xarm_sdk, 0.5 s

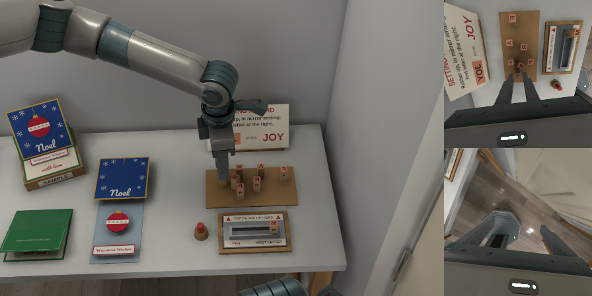R 404 -178 228, 0 0 -100, 0 -100 0, 128. L 587 322 63, 0 0 -100, -34 -94 0, 26. Base. Camera 272 -355 1007, 28 59 -76, 89 -46 -3
right.set_servo_cartesian([404.0, -178.2, 228.0, 180.0, 0.1, 0.0])
right.set_gripper_position(850)
left.set_servo_cartesian([587.4, 322.1, 63.4, 179.9, 0.0, -20.0])
left.set_gripper_position(172)
base.move(0.0, 0.0, 0.0)

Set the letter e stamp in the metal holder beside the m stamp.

right.set_servo_cartesian([403.8, -178.1, 228.1, 180.0, 0.1, 0.0])
left.set_servo_cartesian([587.7, 323.5, 39.9, 179.9, 0.0, -20.4])
left.set_gripper_position(66)
base.move(0.2, 0.0, 0.0)
